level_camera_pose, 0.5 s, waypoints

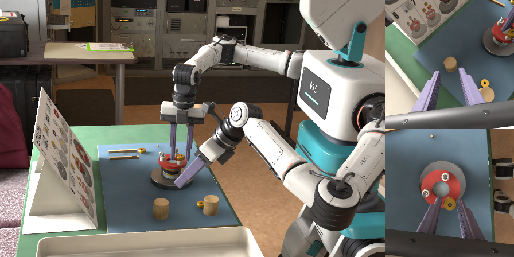R 5 655 1363, 0 100 0, 100 0 -8, 35. L 20 615 1145, -52 82 26, 45 0 89, 41. Base. Camera 766, 3 38 92, 100 -7 0
R501664591500600500600500492035 L505654536448582526545500589041 B500500500

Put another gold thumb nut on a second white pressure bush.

R501655591500600500581500558035
